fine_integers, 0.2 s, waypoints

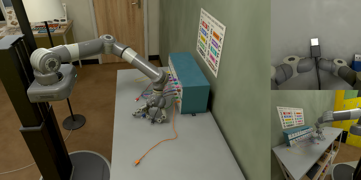R 614 -31 5, -15 -21 -97, -85 52 2, 7, tips 0 -16 157, 30 124 157, 0 14 160, -30 127 155. Base. Camera 510 -1015 893, 0 83 -55, 100 -4 -5
61379,-3100,469,14227,-25335,1598,696,0,-1624,15743,3034,12436,15696,0,1402,16005,-3034,12682,15456,0,0,0

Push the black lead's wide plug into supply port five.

61316,-3057,752,15101,-25076,1616,752,0,-1607,15792,3034,12446,15685,0,1396,16041,-3034,12494,15660,27,1,-2
